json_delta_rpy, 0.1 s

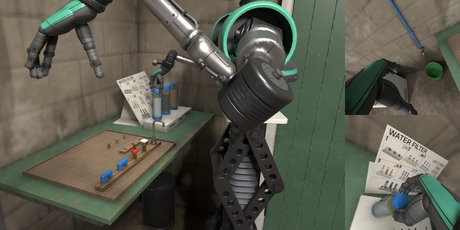R 376 -555 217, 0 0 -100, 75 -66 0, 45, tips 15 16 124, 24 77 125, 6 77 125, -9 40 61, -21 39 56. L 418 426 462, 0 0 -100, -100 0 0, 96, tips 15 12 123, 21 -106 124, 4 -106 125, -13 -107 122, -28 -104 102. Base. Camera 173 944 542, 7 -95 -30, -100 -8 1

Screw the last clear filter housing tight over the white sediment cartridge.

{"right": {"position": {"x": -0.9, "y": 0.1, "z": 0.2}, "rotation": {"roll": -0.1, "pitch": 0.1, "yaw": 10.6}, "grip": 0.48, "ring": {"ring_x": 0.0, "ring_y": -0.1, "ring_z": 1.6}, "little": {"little_x": -0.2, "little_y": 0.1, "little_z": 2.0}}}
